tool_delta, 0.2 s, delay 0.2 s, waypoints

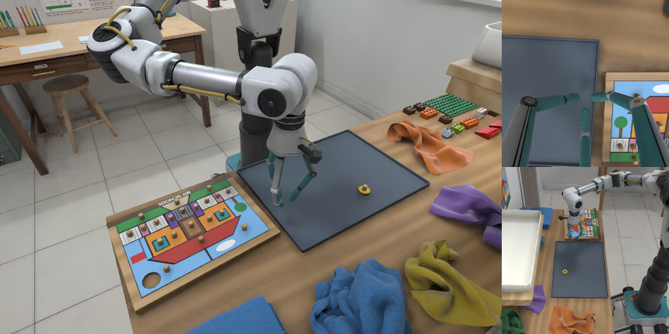R 75 504 494, 1 100 -2, -100 1 -4, 22, tips 0 -17 199, 15 9 199, -15 9 199. Base. Camera 1288, -1 64 77, 100 1 0

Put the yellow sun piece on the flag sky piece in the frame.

R465382500497498500501t500500500i500500500m501500500 B500500500
